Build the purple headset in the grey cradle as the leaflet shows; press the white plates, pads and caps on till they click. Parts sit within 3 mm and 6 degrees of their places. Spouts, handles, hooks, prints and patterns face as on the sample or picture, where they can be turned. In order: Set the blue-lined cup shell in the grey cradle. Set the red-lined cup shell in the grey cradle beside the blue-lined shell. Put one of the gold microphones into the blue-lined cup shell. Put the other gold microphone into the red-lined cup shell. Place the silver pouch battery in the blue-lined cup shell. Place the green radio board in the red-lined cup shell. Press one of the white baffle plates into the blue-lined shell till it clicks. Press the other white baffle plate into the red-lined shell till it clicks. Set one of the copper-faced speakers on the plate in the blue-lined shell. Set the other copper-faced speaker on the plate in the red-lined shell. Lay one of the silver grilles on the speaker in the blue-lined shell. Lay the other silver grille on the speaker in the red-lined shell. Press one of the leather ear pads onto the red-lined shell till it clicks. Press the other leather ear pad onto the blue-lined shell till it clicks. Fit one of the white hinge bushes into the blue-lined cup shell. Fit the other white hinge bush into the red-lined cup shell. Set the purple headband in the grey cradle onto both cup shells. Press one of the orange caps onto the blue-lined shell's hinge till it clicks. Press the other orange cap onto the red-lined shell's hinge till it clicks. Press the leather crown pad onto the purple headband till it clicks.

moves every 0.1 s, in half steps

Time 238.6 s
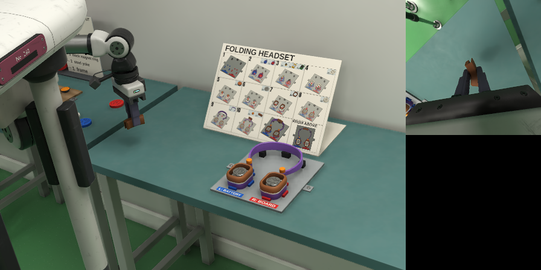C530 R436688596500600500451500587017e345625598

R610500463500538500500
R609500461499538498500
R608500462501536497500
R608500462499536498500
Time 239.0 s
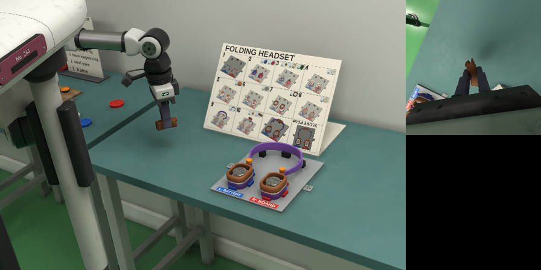C530 R458688588500600500477500597017e370624608

R608500464500536500500
R608500464500536500500e620510511
R608500462501536497500e617510501
R608502462499536498500e616512493
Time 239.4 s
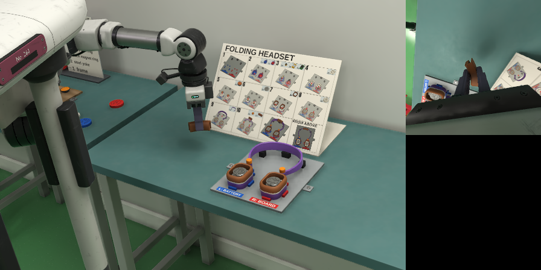C530 R481688580500600500503500600017e395626610

R608500462500538500500e613508486
R608500462500538500500e612508478
R608500462501536497500e609508470
R608502464501536497500e605512465
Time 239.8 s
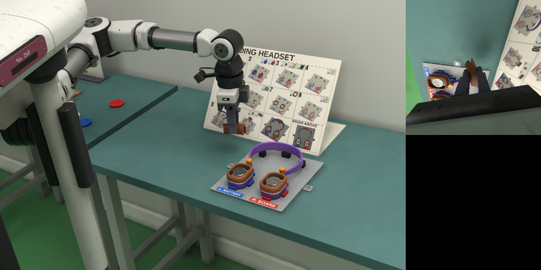C530 R500688573500600499526501597017e419627606

R606502465499536498500
R603506466500536500500
R595510467500532500500
R576516474501526497500
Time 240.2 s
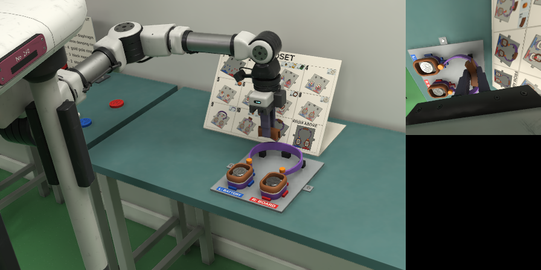C530 R525689564499600499552501585017e440630596

R554518483501518497500
R528516493499510498500
R512510497
R503506501
